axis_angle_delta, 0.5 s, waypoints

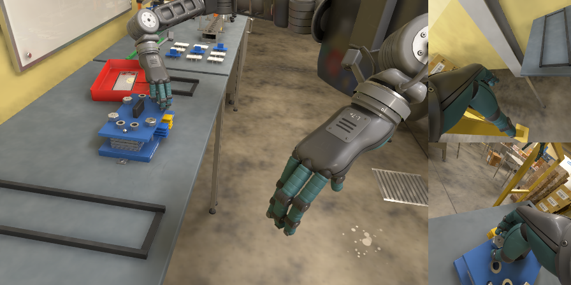R 447 -368 88, -1 1 -100, 14 99 1, 34, tips 15 22 124, 24 71 125, 6 71 125, -10 40 66. L 496 234 229, 0 0 -100, -100 0 0, 96, tips 15 12 123, 21 -106 124, 4 -106 125, -12 -107 122. Base. Camera 792 433 533, -46 -69 -56, -85 53 5

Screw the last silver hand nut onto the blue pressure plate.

right position: 0.0 0.1 0.0; rotation: 0.01 -0.01 1.00 34.7; gripper: 0.9; thumb: 0.0 0.7 0.0; index: 0.0 -0.4 -0.1; middle: 0.0 -1.0 0.0; ring: 0.0 0.0 0.0
left position: 0.0 0.0 0.0
base: 0.0 0.0 0.0
